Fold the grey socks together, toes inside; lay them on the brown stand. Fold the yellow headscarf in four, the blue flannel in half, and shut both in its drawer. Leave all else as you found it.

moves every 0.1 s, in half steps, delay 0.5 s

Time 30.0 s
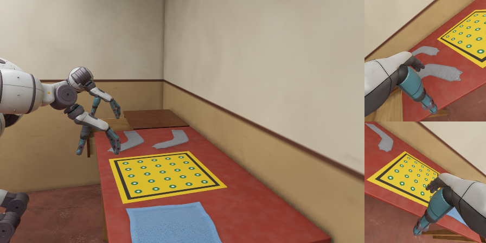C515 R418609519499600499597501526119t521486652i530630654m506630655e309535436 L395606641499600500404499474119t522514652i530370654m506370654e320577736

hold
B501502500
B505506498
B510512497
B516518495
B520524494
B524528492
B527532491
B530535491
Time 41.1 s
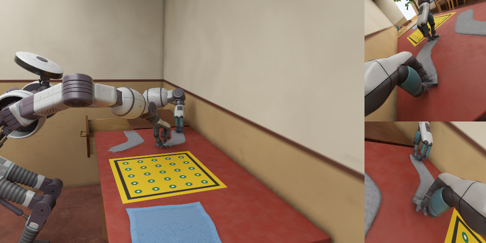C515 R475642641502600502572497569000t522549651i525570653m509556578e399551529 L498643711501600493484507599007t523453651i529428653m506424653e389604747

R500496500t500507498 L500500500t500497500i500502500
R500482500 L500486500m500501500
R500468500i501491497 L497470500i500503499m500502500
R497454502t500508497 L489452496503500500500t500496499i500504499m500502500e497470512
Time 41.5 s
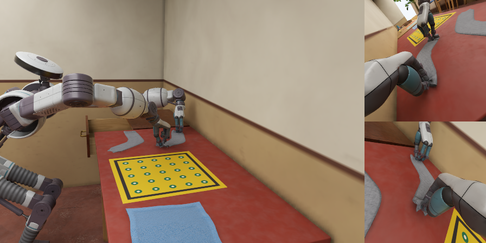C515 R475642641502600502572497569000t522549651i525570653m509556578e399551529 L499643710501600493484507599001t523450650i530431652m506427652e389604747

R491446504498500501500 L481442492506500501500m500502500
R485440506 L475434486506500501500i500504499m500502500
R483440508497500502500 L472436486506500501500t500496499i500504499
R486446508 L475440486506500501500
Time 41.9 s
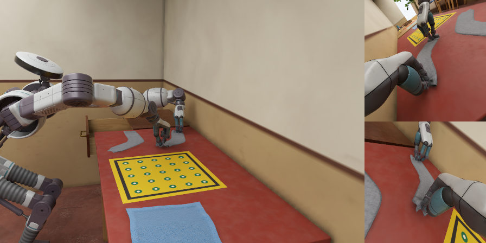C515 R475641641502600502572498569000t522549652i525570654m509556578e399551529 L499642710501600493484507599000t522449651i530431653m506428653e389604747

R489454508 L477452490506500501500t500507503i500496502m500498502
R494474505 L487472492t500504503i500499502m500501502
R498492501498500501500 L495490496501500502500t500502502i500502501m500503501
Lt500497501i500505500m500505500
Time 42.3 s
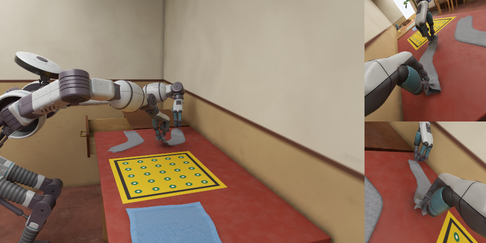C515 R474630641501600501572498569000t522549652i525569654m509556578e396546528 L495631709501600496484504599000t522448650i530433653m506430653e387598750

Lt500498499i500502499m500501499
Lt501492498i500505498m500502499
L500498500t501487496i500509497m500504499
Lt501490497i500507498m500504499
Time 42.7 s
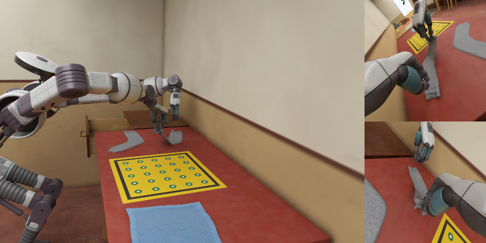C515 R471621643501600500572499569000t522549652i525569654m509556578e394542528 L491621707501600500484500599001t522452653i530430655m506430654e386594754

R500500500 Lt500498499i499503499m499500500
Li499503499m500499500
L500504500t500502500i500499500m500496501
L503508500500504500500t500513501i501487501m500485502
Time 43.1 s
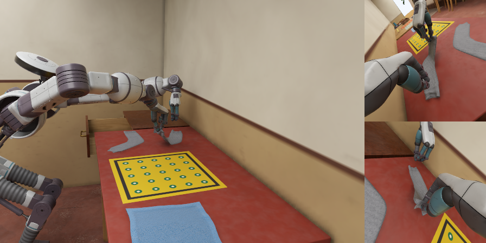C515 R471621643500600500572500569000t522549652i525569654m509556578e394542529 L491621707500600500484500599000t522449653i530434654m506434654e386594753

L504514499497506500500t501520501i500479501m500479501
L506516498497506500500t500528500i500478500m500478500
L506516501497506500500i499481499m500485499
L506514501m500489499
L504514499498504501500m500494500
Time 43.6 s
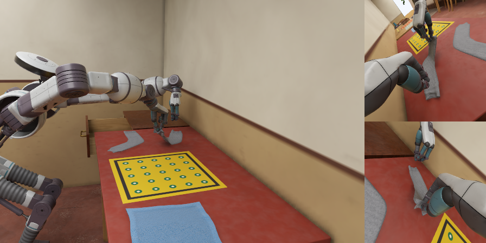C515 R471621643500600500572500569000t522549652i525569654m509556578e394542529 L491621707500600500484500599000t521449653i530434655m506435654e386594753

L503514498498506501500i500498500
L504516499499506498500
L506516498499506498500
L504516499497506500500
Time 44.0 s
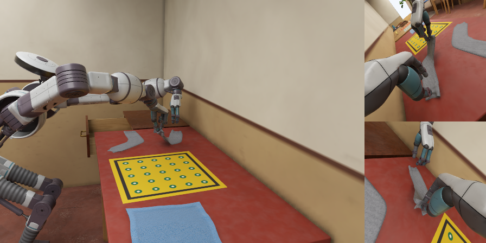C515 R471621643500600500572500569000t522549652i525569654m509556578e394542529 L492624706500600498489502599046t521476653i530410655m506410654e387596751

L504514499498506501500
L506516501498506501500
L506514498
L506516498499504498500
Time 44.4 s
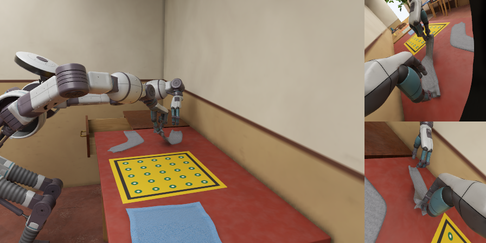C515 R471621643500600500572500569000t522549652i525569654m509556578e394542529 L493627706500600497492503600056t521480653i530404655m506404654e388597749

L504516499499506498500
L504516499497506500500
L504514499497506500500
L504514499498506501500
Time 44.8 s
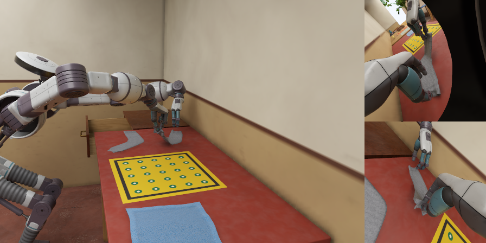C515 R471621643500600500572500569000t522549652i525569654m509556578e394542529 L494630706500600496496504600056t521480653i530404655m506404654e390598746

L504514499500506500500
L504514499500504500500
L503510500
L500506500
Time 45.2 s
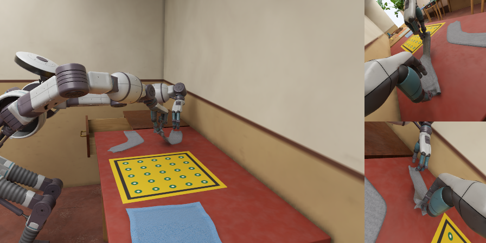C515 R471621643500600500572500569000t522549652i525569654m509556578e394542529 L495633706500600494500506600056t521480653i530404655m506404654e391599743

L500502500
hold
hold
hold
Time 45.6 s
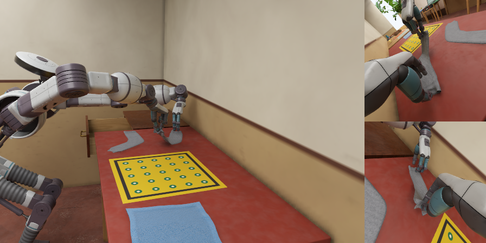C515 R471621643500600500572500569000t522549652i525569654m509556578e394542529 L496636706500600493504507600056t521480653i530404655m506404654e393600740

hold
hold
L497498500
hold
hold
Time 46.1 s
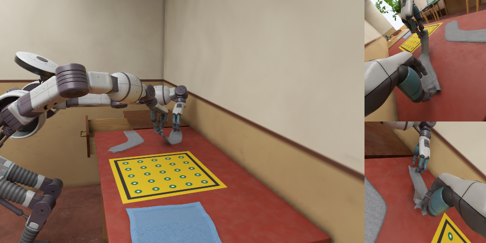C515 R471621643500600500572500569000t522549652i525569654m509556578e394542529 L496637706500600493504507600056t521480653i530404655m506404654e393600739

hold
L500510500
L500518500
L500522500
L500518500
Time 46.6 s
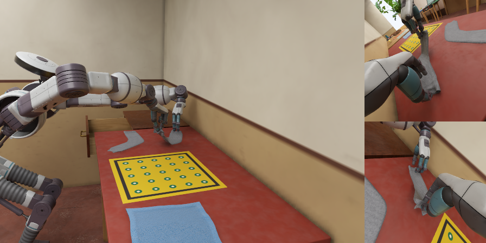C515 R471621643500600500572500569000t522549652i525569654m509556578e394542529 L495637706500600493504507600056t521480653i530404655m506404654e393600740

L500518500
L501516502
hold
hold
hold
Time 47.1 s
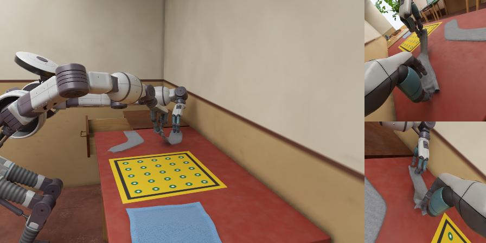C515 R471621643500600500572500569000t522549652i525569654m509556578e394542529 L495639706500600493504507600056t521480653i530404655m506404654e393602740

L502506499t501498500i500502500m500502500
L500506497i500501500m500501500
Lt501493500i500504500m500502500
L500506497t501490499i500505499m500502499
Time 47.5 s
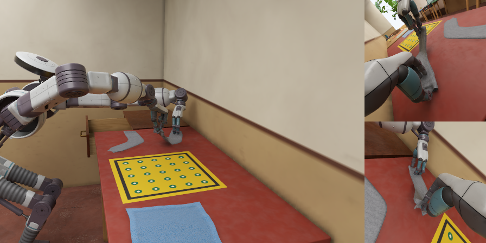C515 R471621643500600500572500569000t522549652i525569654m509556578e394542529 L495642706500600494504506600055t521480653i530404655m506404654e392603740

L499506496t501487499i500507499m500504499e498498504
Lt500491499
L500504497t500491499i500505500m500504500
L500504497t500496500m500503500
L501504494t500494499i500504500m500504500
Lt500493499i500505499m500505500
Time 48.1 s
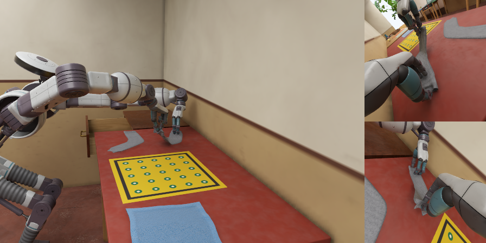C515 R471621643500600500572500569000t522549652i525569654m509556578e394542529 L496642705500600494504506600049t522476653i529408654m506406654e393603740

Lt500493499i500505499
L500502497t500494499i500504499m500504499
Lt500495500i500504500m500504500
L499500496m500503500
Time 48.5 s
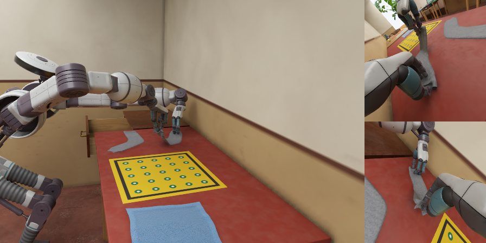C515 R471621643500600500572500569000t522549652i525569654m509556578e394542529 L496642705500600494504506600033t522466652i529414654m506411654e392602740

Lt500497500i500503500m500503500
L500500497t500496499i500504500m500504500
L500500497t500496499
Li500503500m500503500
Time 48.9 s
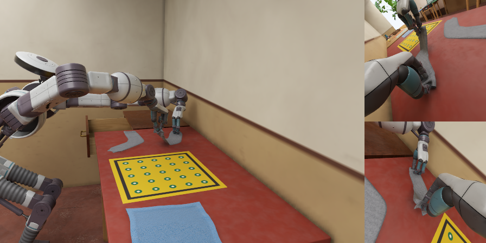C515 R471621643500600500572500569000t522549652i525569654m509556578e394542529 L496642704500600494504507600021t522460651i529420653m506416653e392603740

L500500497t500497500i500503500m500503500
L500500497t500497500
Lt500497499i500503499m500503499
L500500497t500496499i500503499m500503499
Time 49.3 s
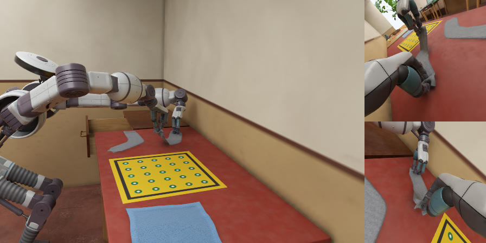C515 R471621643500600500572500569000t522549652i525569654m509556578e394542529 L495642704499600493504507600013t522455651i529424653m506420653e392603740

hold
Li500502500
hold
L500498500t500498500i500503500m500501501
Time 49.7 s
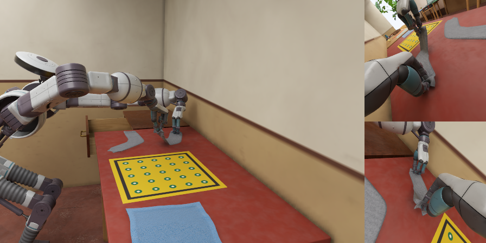C515 R471621643500600500572500569000t522549652i525569654m509556578e394542529 L495642703500600493504507600005t522452650i529427653m506424653e392603740

L498484501i500503499
L498468501500498500500t500497499i500503499m500502500
L494452505502494499500t500496499i500504499m500502499
L489446508504488499500
L485442514506482501500m500501500
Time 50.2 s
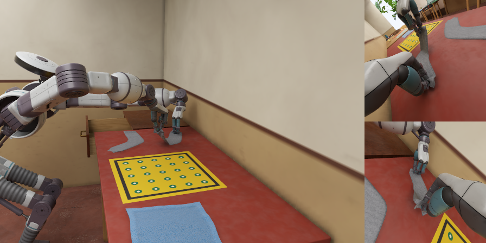C515 R471621643500600500572500569000t522549652i525569654m509556578e394542529 L496642703500600493504507600001t522449650i529429653m506427652e392603740

L482440513506480501500m500501500e476474548
L482440513506480501500t500496499i500504499
L484446512506482501500m500501500
L490468507t501495499i500505499
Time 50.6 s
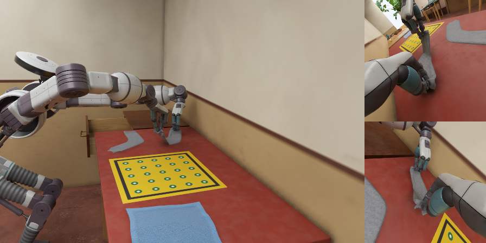C515 R471621643500600500572500569000t522549652i525569654m509556578e394542529 L495635703500600494501506600000t522449650i529430653m506429653e392601742

Lm500501500
L502502499500500500500m500501500
Lt500494498i500506498m500502500
hold
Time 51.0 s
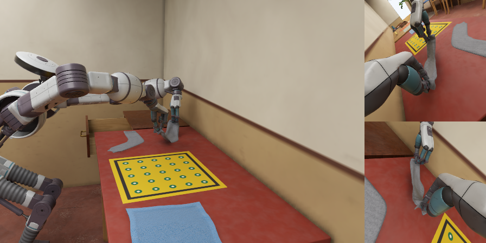C515 R471621643500600500572500569000t522549652i525569654m509556578e394542529 L491623706500600499487501599000t522449651i530430653m506430653e387596751

hold
hold
L500500500
R498500497 L493500498500498500500
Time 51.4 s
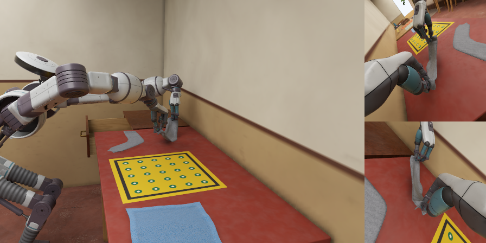C515 R471621643500600500572500569000t522549652i525569654m509556578e394542529 L491621707500600500484500599000t522449651i530430654m506431653e386594753

R481498484500496500500 L469496488500494500500
R463496470500490500500 L440494477500490500500
R446492458500488500500 L416490468500488500500e443516578
R440490453500486500500 L403490460500486500500e439510578
R437492450500484500500 L397490459498486501500e437512572
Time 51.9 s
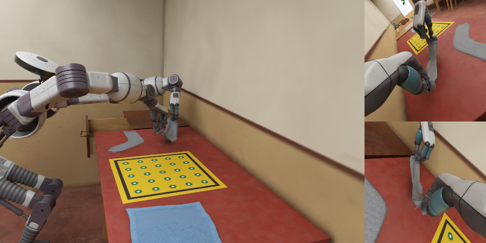C515 R471621643500600500572500569000t522549652i525569654m509556578e394542529 L491620707500600500484500599000t522449651i530430654m506432653e386594753

R438492451501484502500 L400492460498486501500e440512563
R438496454500486503500 L401494462498484501500e442506556
R438498457500486503500 L401496462498486501500e446502551
R437504462498488501500 L403504470498488501500e445506546
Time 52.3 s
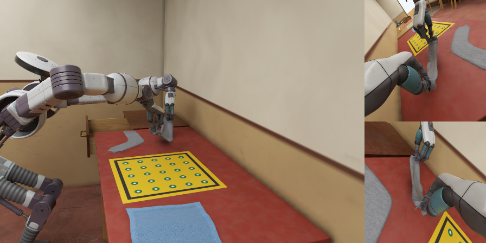C515 R465620638500600500568500573000t522549652i525569654m509556578e390543521 L480620702500600500478500598000t522449651i530430654m506432653e378597764

R437516472500490503500 L410518480498490501500e445512544
R439526488500492503500 L421528492498492501500e447514540
R440540500 L432540503e449518538
R444544509 L441544512e450520533
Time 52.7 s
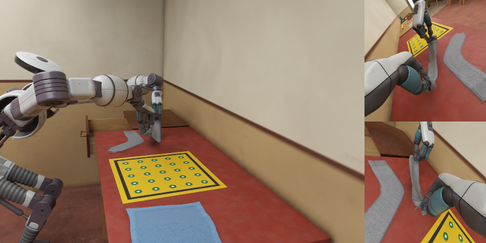C515 R452619628501600500560499580000t522549652i525569654m509556578e381548508 L460618694501600501468499595000t522449651i530430654m506432653e366599777

R445548514 L445548516e448520531
R445546516 L446548515
R444548515 L446548515
R454536512 L457536512
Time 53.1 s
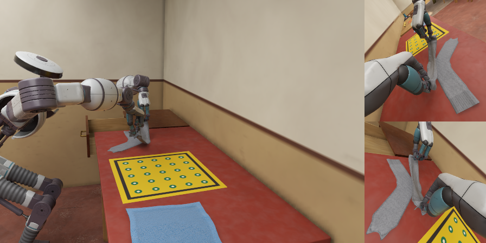C515 R438622622500600500554500584000t522549652i525569654m509556578e374552499 L441621689501600501461500592000t522449651i530430654m506432653e355601786

R464526509 L464526509
R470520510 L469520508
R476512511498498501500 L473516508
R488490514497496502500 L485510506
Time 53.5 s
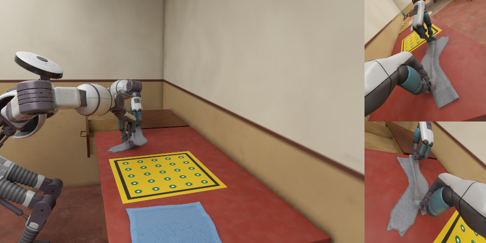C515 R427631624500600500554500584000t522549652i525569654m509556578e373554497 L429631692501600500461500592000t522449651i530430654m506432653e344604793

R506466521495494504500e514474525
R522456533491490504500e529462546
R530458547485486506500e546454568 L500500500
R537468560480482507500
